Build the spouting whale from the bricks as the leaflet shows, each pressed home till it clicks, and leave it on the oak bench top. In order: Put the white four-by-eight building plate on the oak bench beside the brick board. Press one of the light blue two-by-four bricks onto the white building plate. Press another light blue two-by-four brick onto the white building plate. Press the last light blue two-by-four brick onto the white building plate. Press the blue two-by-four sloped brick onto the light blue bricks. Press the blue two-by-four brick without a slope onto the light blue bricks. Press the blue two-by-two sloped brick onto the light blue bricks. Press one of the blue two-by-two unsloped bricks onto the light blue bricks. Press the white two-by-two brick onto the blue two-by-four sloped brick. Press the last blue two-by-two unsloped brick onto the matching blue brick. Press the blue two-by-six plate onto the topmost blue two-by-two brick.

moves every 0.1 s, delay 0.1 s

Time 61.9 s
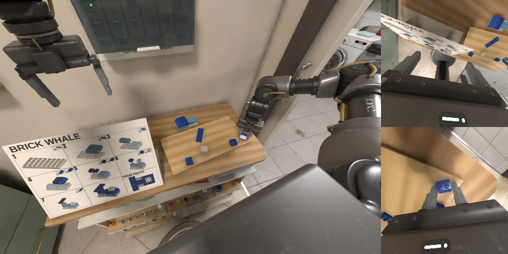C548 R571646362500600500587500451031e617548333 L430553322500600500592500540110e423470251 E476548

hold
R500496500
R500489500
R500482500
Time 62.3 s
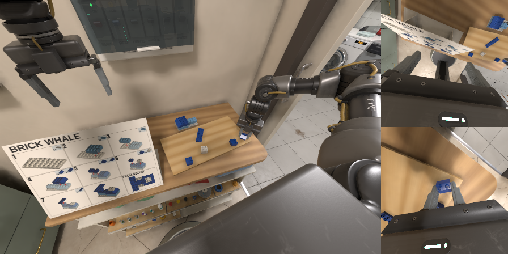C548 R571645362500600500587500451030e617548333 L430553322500600500592500540110e423470251 E476548

R500478500
R496480501499497499500
R490489503499491499500e491490507
R481495507500483500500e484491512
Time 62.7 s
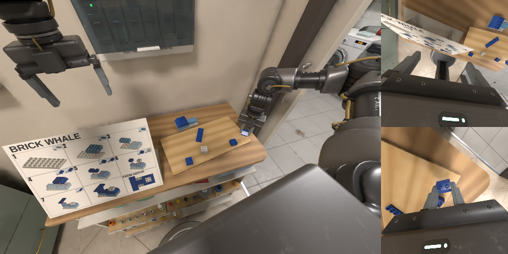C548 R570637363500600500589500454030e618545332 L430553322500600500592500540110e423470251 E476548

R473497511500474500500e476491517
R465496514500467500500
R459495516500462500500
R457495517500460500500
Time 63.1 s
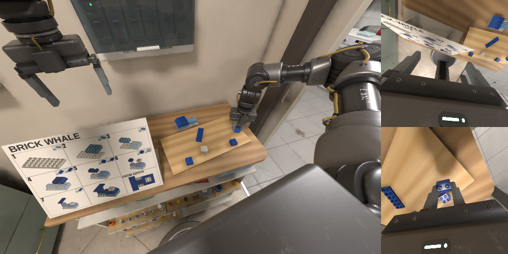C548 R559635367500600500600500492030e608541339 L430553322500600500592500540110e424470251 E476548

R456495517500459500500
R457496517500458501500
R457497517500458501500e457489515
R457497517501459501500e455490513
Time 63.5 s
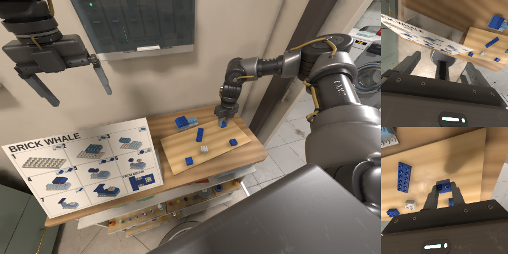C548 R541633375500600499587500549030e591539347 L430553322500600500592500540110e424470251 E476548

R456496517501459500500
R457498516500458500500
R457498517500458500500e456501507
R457499517501459500500e455503505
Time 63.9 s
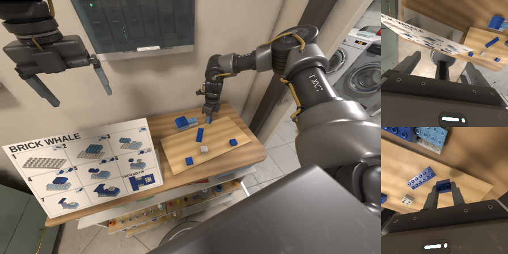C548 R523633382500600499544501590030e571536352 L430553322500600500592500540110e424470251 E476548

R457499517501459501500e452503503
R459500517500460500500e453503500
R462499515500463500500e456508499
R469500512501470500500e463505497
